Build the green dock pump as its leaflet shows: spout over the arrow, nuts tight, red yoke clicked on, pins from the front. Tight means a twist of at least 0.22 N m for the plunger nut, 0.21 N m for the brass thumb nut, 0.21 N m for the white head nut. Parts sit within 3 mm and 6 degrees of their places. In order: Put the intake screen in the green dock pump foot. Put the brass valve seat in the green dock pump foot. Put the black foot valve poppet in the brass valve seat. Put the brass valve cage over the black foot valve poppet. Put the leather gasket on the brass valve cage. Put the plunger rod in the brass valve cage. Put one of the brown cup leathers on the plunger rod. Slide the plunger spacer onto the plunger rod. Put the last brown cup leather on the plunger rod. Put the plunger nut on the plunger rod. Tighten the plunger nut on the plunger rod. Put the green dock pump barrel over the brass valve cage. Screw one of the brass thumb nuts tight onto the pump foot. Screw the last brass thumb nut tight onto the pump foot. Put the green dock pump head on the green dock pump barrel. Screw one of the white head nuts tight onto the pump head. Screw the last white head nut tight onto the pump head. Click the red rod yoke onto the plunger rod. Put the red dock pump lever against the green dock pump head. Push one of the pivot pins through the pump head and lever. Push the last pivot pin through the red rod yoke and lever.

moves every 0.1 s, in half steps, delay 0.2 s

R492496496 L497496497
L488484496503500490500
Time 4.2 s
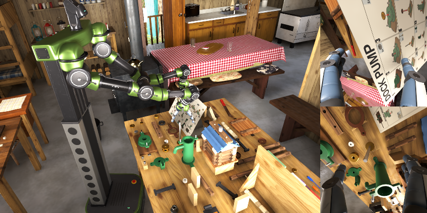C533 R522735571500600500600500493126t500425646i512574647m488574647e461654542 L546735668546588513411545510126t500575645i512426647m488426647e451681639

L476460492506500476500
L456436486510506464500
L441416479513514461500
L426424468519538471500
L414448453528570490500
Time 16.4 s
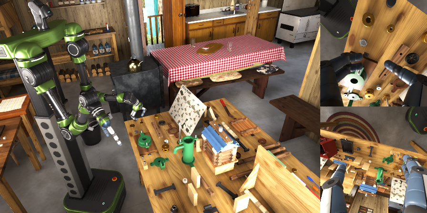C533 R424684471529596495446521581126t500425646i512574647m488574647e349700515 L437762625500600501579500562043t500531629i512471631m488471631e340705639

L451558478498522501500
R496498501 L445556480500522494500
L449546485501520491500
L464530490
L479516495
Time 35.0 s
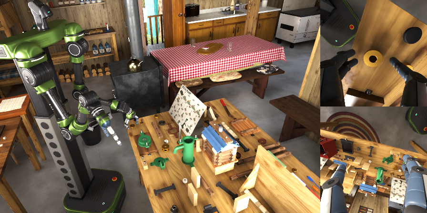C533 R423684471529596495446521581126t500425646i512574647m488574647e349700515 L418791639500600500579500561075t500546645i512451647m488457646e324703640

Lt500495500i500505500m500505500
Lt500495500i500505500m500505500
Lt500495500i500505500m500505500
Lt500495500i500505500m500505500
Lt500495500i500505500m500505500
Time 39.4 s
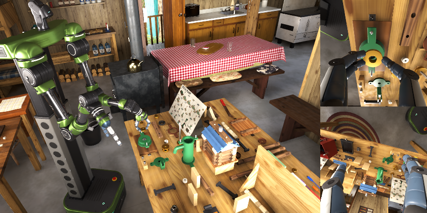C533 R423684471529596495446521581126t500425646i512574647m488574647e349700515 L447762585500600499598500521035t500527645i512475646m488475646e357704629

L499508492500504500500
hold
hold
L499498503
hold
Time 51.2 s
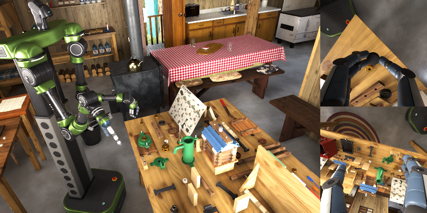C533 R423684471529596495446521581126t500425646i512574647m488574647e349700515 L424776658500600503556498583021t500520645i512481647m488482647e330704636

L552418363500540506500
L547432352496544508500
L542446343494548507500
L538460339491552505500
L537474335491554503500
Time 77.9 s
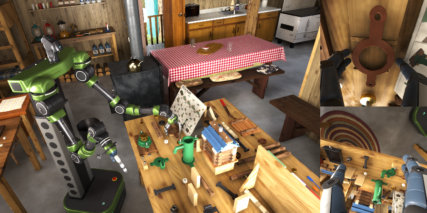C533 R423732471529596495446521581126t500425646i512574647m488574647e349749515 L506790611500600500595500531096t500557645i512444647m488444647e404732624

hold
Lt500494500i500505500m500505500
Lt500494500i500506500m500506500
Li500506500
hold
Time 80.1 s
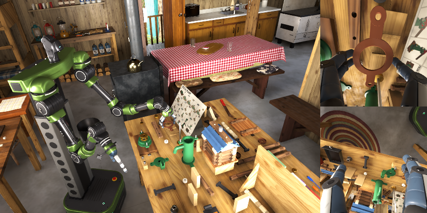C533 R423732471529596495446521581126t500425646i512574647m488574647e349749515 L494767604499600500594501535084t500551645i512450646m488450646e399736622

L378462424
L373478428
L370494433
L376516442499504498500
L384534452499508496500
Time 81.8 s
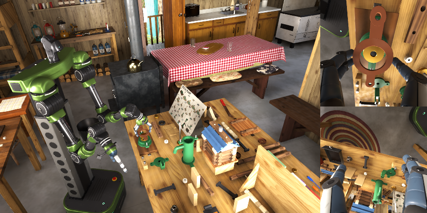C533 R423732471529596495446521581126t500425646i512574647m488574647e349749515 L448765580500600500595500531084t500551645i512450646m488450646e369749619

L499528503505496496500
L496534501
L496530501
hold
L499510503
hold
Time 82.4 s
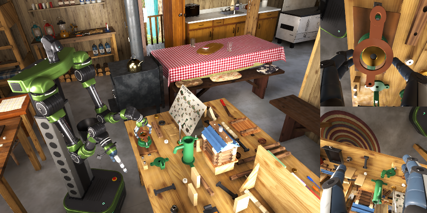C533 R423732471529596495446521581126t500425646i512574647m488574647e349749515 L448769580502600502595498532084t500551645i512450646m488450646e367750620

hold
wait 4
L498500501502500499500
L501504502
L501508502
L501512502
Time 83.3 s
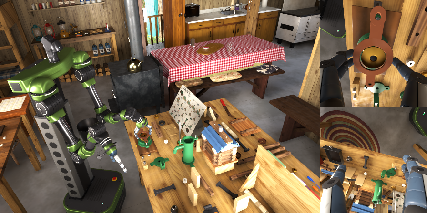C533 R423732471529596495446521581126t500425646i512574647m488574647e349749515 L448771580502600503595498533084t500551645i512450646m488450646e367750620

L499514503
L499516503
L498516501
L498516501
L498514501
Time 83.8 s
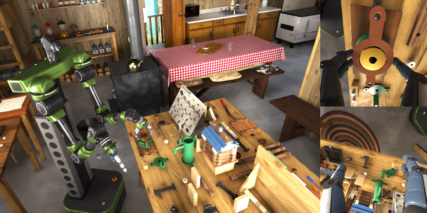C533 R423732471529596495446521581126t500425646i512574647m488574647e349749515 L448773580502600503595497532084t500551645i512449646m488450646e366750621

L499514503
L499514503
L499514503
L497516503
L498516501
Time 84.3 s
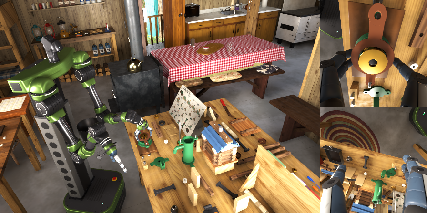C533 R423732471529596495446521581126t500425646i512574647m488574647e349749515 L448776580502600503595497532086t500552645i512449646m488449646e366750621

L498512501
L498506501t500501500i500500501m500499500
L498498501t500501501
hold
hold
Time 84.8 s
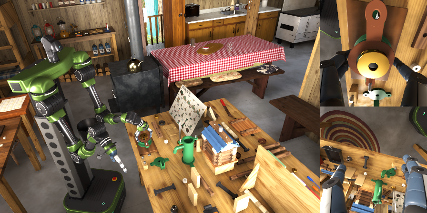C533 R423732471529596495446521581126t500425646i512574647m488574647e349749515 L448779580502600503595497532085t500551645i512449646m488450646e365751622

hold
hold
Lt500502500i500499500m500498500
Lt500510500i500490500m500490501
Lt500513499i500485499m500487500
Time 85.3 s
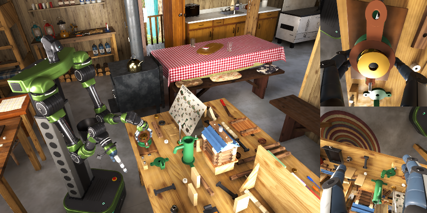C533 R423732471529596495446521581126t500425646i512574647m488574647e349749515 L448779580502600504595497532086t500552646i512449647m488449646e365751622

L499500503i500489499
hold
Lt500502500
hold
hold
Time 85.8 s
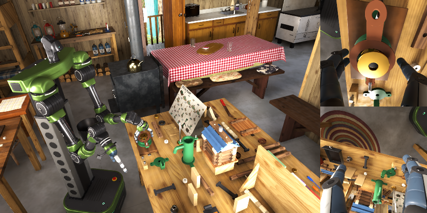C533 R423732471529596495446521581126t500425646i512574647m488574647e349749515 L448779580502600503595497532112t500565645i512436646m488436646e365751622

Li500501500
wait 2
L498482501
L498464501
L498448501
L499446503
L499460503
hold
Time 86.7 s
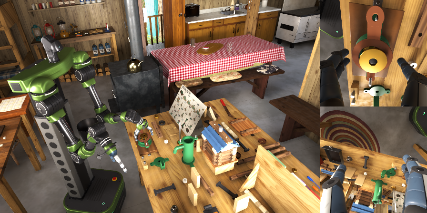C533 R423732471529596495446521581126t500425646i512574647m488574647e349749515 L448774580502600503595497532112t500565645i512436646m488436646e366750621

hold
hold
hold
hold
L497482503t500491500i500510500m500509500
L496468508t500487500i500513500m500513500
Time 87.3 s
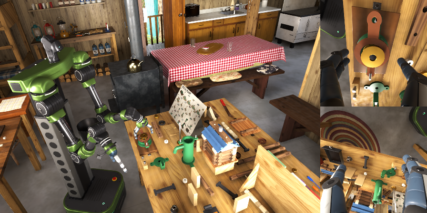C533 R423732471529596495446521581126t500425646i512574647m488574647e349749515 L448770580502600503595497533112t500565645i512436646m488436646e367750620

L491466522498500501500t500488500i500513500m500513500
L486476537498502501500t500488500i500513500m500513500
L481488547497502503500t500488500i500513500m500513500
L479494553t500488500i500513500m500513500
L480498555497502503500t500488500i500512500m500512500
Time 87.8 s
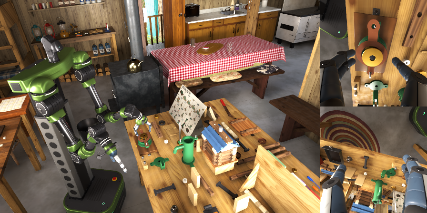C533 R423733471529596495446521581126t500425646i512574647m488574647e349749515 L447766583502600503595498532080t500550645i512453646m488452646e368750620

L480500555t500494500i500505500m500505500
L483504551496502501500t500495500i500505500m500505500
L483508545i500502500m500502500
L487514535t500490498i500508499m500508499
L489520523t500497500i500502500m500502500
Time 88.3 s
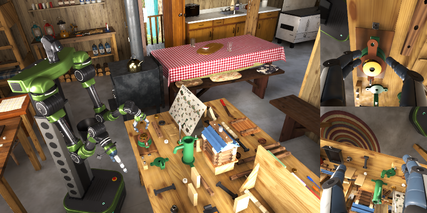C533 R423732471529596495446521581126t500425646i512574647m488574647e349749515 L444765593500600500595500531055t500537645i512465646m488465646e363752626

L494524513t500491498i500507499m500507499
L496526508t500503501i500497501m500498501
L497526503
L499526503i500496501
hold
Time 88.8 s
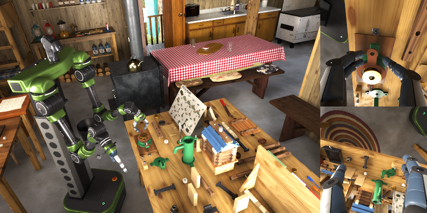C533 R423732471529596495446521581126t500425646i512574647m488574647e349749515 L442770597500600500595500531044t500531645i512470646m488470646e359753629

L498512501
L498504501
hold
hold
Lt500496500i500504500m500505500
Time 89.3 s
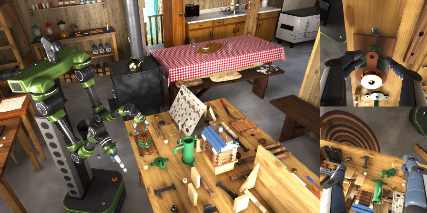C533 R423732471529596495446521581126t500425646i512574647m488574647e349749515 L442773597500600500595500531050t500534646i512467647m488467647e357753630

Lt500488500i500512500m500512500
Lt500488500i500512500m500513500
Lt500498500i500502500m500502500
Lt500496499i500504499m500504499
Lt500499500i500502500
Lt500495499i500504499m500505499
hold
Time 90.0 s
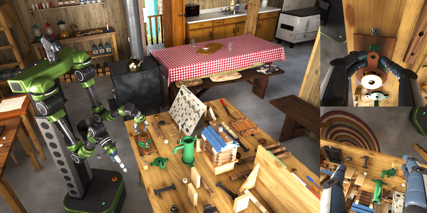C533 R423732471529596495446521581126t500425646i512574647m488574647e349749515 L442773597500600500595500531030t500524645i512477647m488478647e357753630

Lt500498500i500502500m500501500
Lt500499500m500501500
Lt500498500i500502500
Lm500502500
hold
Lt500498499i500503499
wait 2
Lt500499500i500501500m500501500
Lt500500501i500499500m500499500
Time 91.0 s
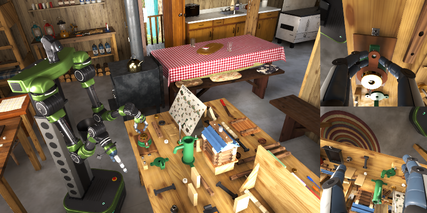C533 R423732471529596495446521581126t500425646i512574647m488574647e349749515 L442773597500600500595500531022t500520645i512480646m488481646e357753630

Lt500502500i500498500m500498500
Lt500503500i500497500m500497500
Lt500504500i500496500m500496500
Lt500508500i500492500m500491500
Lt500508500i500492500m500491500
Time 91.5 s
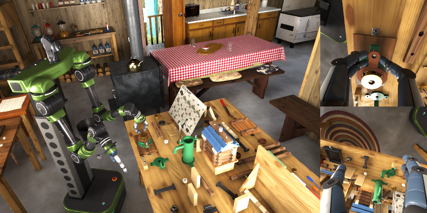C533 R423732471529596495446521581126t500425646i512574647m488574647e349749515 L442773597500600500595500531026t500522645i512479646m488480646e357753630

hold
hold
hold
hold
hold
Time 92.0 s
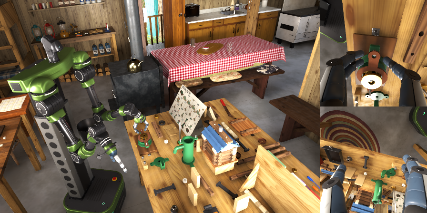C533 R423732471529596495446521581126t500425646i512574647m488574647e349749515 L442773597500600500595500531044t500531645i512470646m488470647e357753630

Lt500492500i500508500m500508500
Lt500489500i500512500m500512500
Lt500489500i500512500m500512500
Lt500498500i500501500m500502500
Lt500496499i500503499m500503499
hold
Lt500496499i500504499m500503499
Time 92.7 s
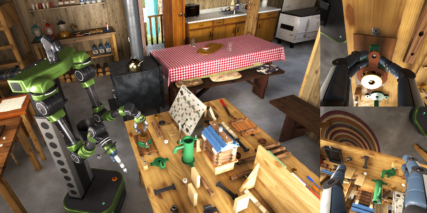C533 R423732471529596495446521581126t500425646i512574647m488574647e349749515 L442773597500600500595500531025t500521645i512479647m488480647e357753630

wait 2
L499500503
L498500505t500497499
L496504506
L498508505
L498510505m500502500
L497512503
L497514503
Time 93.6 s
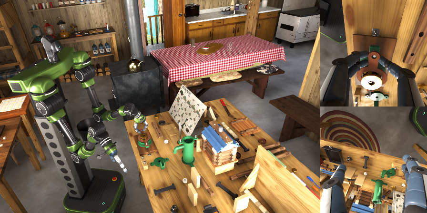C533 R423732471529596495446521581126t500425646i512574647m488574647e349749515 L442773597500600500595500531022t500520645i512481646m488481646e357753630

L497512503
L499510503
hold
hold
hold
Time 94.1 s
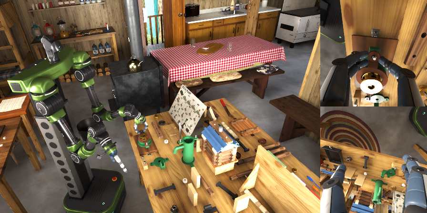C533 R423732471529596495446521581126t500425646i512574647m488574647e349749515 L442776597500600500595500531022t500520645i512480646m488481646e356753631

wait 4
L498502501t500499500i500501500m500501500
L497504499t500501500i500501500m500501500
L497506499t500502500i500498500m500498500
L499506498t500503500i500497500m500497500
Lt500504500i500496500m500495500
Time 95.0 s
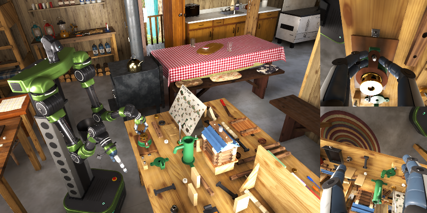C533 R423732471529596495446521581126t500425646i512574647m488574647e349749515 L442777597500600500595500531023t500521645i512480647m488481647e356753631

Lt500506500i500494500m500492500
L498500501t500505500i500495500
Lt500504500i500496500
hold
hold
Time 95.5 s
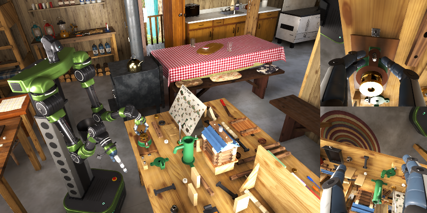C533 R423732471529596495446521581126t500425646i512574647m488574647e349749515 L442777597500600500595500531037t500527645i512474647m488473647e356753631

hold
L498466501t500498501i500503500m500503500
L500434500496498501500t500496499i500504499m500504499
L511408496482484503500t500498500i500502500m500502500
L526402490464468507500t500494499i500505499m500505499
L545410483442444511500t500501500i500499500m500499500
